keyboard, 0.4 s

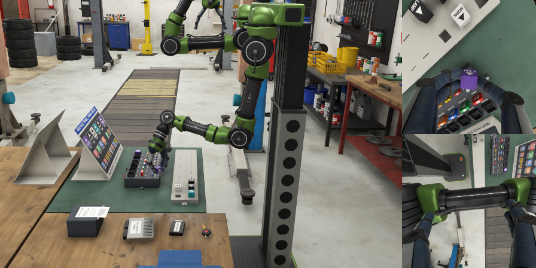R 50 147 2041, 0 100 0, -100 0 -2, 126, tips 0 -75 146, 12 74 147, -12 74 147. L -190 764 1664, 0 100 0, -69 -1 -72, 23, tips 0 20 144, 12 -20 146, -12 -20 146. Base. Camera 1647, 1 33 94, 100 -2 0

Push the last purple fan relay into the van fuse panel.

L> d1 f24 x14
